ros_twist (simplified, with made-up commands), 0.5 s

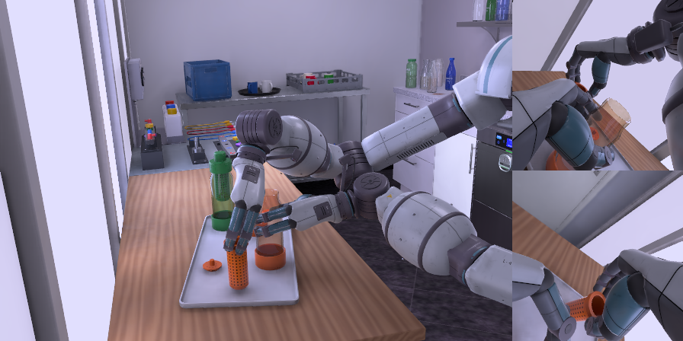R 817 -276 129, 26 -16 -95, 51 86 0, 46, tips 21 24 153, 30 90 154, 6 90 154. L 704 -356 124, 46 -82 -35, -87 -49 -3, 54, tips 27 -20 153, 31 -94 155, 5 -96 155. Camera 1197 619 576, -41 -86 -29, -89 45 -5

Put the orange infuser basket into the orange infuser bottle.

right_twist: {linear: {x: -0.049, y: -0.072, z: 0.203}, angular: {x: -0.01, y: 0.02, z: 0.00}}
right_gripper: {position: 0.031}
right_thumb: {thumb_x: 0.000, thumb_y: 0.000, thumb_z: 0.000}
right_index: {index_x: 0.000, index_y: 0.000, index_z: 0.000}
right_middle: {middle_x: 0.000, middle_y: -0.003, middle_z: -0.001}
left_twist: {linear: {x: 0.000, y: 0.000, z: 0.000}, angular: {x: 0.00, y: 0.00, z: 0.00}}
left_gripper: {position: 0.039}
left_thumb: {thumb_x: 0.000, thumb_y: 0.000, thumb_z: 0.000}
left_index: {index_x: 0.000, index_y: 0.000, index_z: 0.000}
left_middle: {middle_x: 0.000, middle_y: 0.000, middle_z: 0.000}
